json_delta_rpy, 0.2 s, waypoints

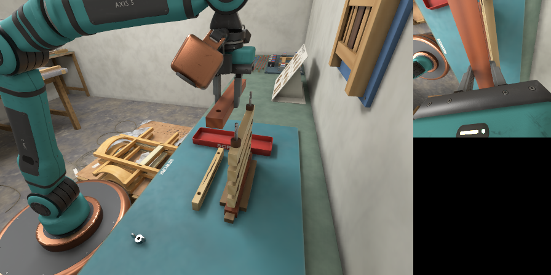R 760 144 1077, 0 0 -100, 100 4 0, 35. Camera 889 -302 1270, -33 78 -54, 93 36 -4

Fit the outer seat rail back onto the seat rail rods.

{"arm": {"position": {"x": 33.3, "y": 3.3, "z": 19.4}, "rotation": {"roll": 0.2, "pitch": -0.2, "yaw": 0.0}, "grip": 0.23}}
